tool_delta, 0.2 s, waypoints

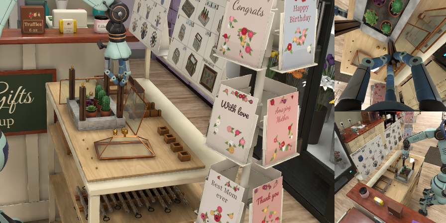R -133 574 1665, 6 100 3, 94 -7 34, 12, tips 0 -7 146, 15 8 148, -15 8 148. Base. Camera 1617, 3 38 93, 100 -7 0

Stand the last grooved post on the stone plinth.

R500500506500500500489t500504498i483496492m516496492 B500500500
